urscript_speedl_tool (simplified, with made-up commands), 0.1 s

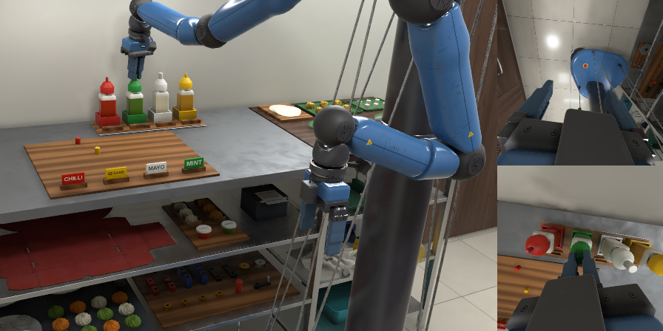R -336 500 1949, -12 99 12, 69 0 73, 14. L 177 559 1041, 0 100 0, -38 0 93, 94. Base. Camera 673, 3 38 93, 100 -7 0

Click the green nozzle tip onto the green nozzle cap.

right: speedl(in_tool([0.000, 0.000, 0.000, 0.00, 0.00, 0.00]), a=5)
right: rq_move(175)
left: speedl(in_tool([0.000, 0.000, 0.000, 0.00, 0.00, 0.00]), a=5)
left: rq_move(0)
set_base([0.000, 0.000, 0.00])
